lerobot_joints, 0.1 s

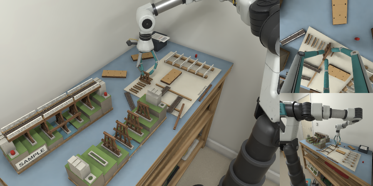R joints 67 90 -89 94 -92 69 -43, 379 -538 74, 0 0 -100, -68 -73 0, 34, tips 0 -14 199, 24 14 199, -24 14 200. Torso joints 481. Base. Camera 500 480 817, -7 -75 -66, -100 9 0
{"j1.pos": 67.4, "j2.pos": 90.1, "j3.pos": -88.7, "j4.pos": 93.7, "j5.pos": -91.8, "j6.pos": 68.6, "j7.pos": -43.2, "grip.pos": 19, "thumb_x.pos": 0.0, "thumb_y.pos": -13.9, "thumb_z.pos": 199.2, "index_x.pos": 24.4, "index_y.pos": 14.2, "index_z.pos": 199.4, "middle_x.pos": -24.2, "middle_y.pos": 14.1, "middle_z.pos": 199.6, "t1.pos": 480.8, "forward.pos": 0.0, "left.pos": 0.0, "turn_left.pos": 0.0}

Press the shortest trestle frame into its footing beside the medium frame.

{"j1.pos": 67.4, "j2.pos": 90.1, "j3.pos": -88.7, "j4.pos": 93.7, "j5.pos": -91.8, "j6.pos": 68.6, "j7.pos": -43.2, "grip.pos": 14, "thumb_x.pos": 0.0, "thumb_y.pos": -8.9, "thumb_z.pos": 199.2, "index_x.pos": 19.4, "index_y.pos": 11.2, "index_z.pos": 199.4, "middle_x.pos": -19.9, "middle_y.pos": 11.5, "middle_z.pos": 200.4, "t1.pos": 480.8, "forward.pos": 0.0, "left.pos": -0.2, "turn_left.pos": 0.0}
